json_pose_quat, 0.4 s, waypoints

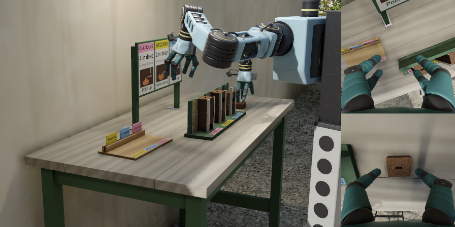R 472 -174 49, 0 0 -100, 42 -91 0, 69, tips 19 -43 131, 19 43 131, -19 92 115, -19 -92 115. L 351 371 239, 26 0 -97, 0 -100 0, 70, tips 18 43 131, 19 -43 131, -19 -43 131, -19 43 131. Base. Camera -868 1554 498, 71 -66 -24, -68 -73 0
{"right": {"position": [0.472, -0.174, 0.049], "rotation": [0.001, 0.977, 0.212, 0.001], "gripper": 0.069, "thumb": [0.019, -0.043, 0.131], "index": [0.019, 0.043, 0.131], "middle": [-0.019, 0.092, 0.115], "ring": [-0.019, -0.092, 0.115]}, "left": {"position": [0.351, 0.371, 0.239], "rotation": [0.001, 0.991, 0.001, 0.131], "gripper": 0.070, "thumb": [0.018, 0.043, 0.131], "index": [0.019, -0.043, 0.131], "middle": [-0.019, -0.043, 0.131], "ring": [-0.019, 0.043, 0.131]}, "base": [0.000, 0.000, 0.000]}

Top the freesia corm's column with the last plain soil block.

{"right": {"position": [0.474, -0.177, 0.023], "rotation": [0.002, 0.976, 0.220, 0.001], "index": [0.019, 0.044, 0.131]}}
